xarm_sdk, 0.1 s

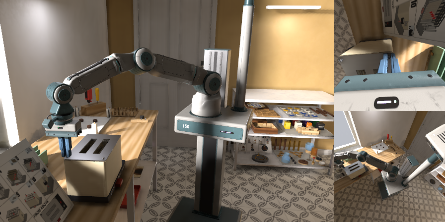R 662 -359 199, 0 0 -100, 32 -95 0, 8. Base. Camera 1325 303 623, -89 -36 -29, -38 92 1
arm.set_servo_cartesian([662.5, -359.0, 198.7, -179.9, 0.1, 18.8])
arm.set_gripper_position(60)
base.move(0.0, 0.0, 0.0)

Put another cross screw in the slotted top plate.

arm.set_servo_cartesian([662.6, -359.1, 195.8, -180.0, 0.1, 18.8])
arm.set_gripper_position(176)
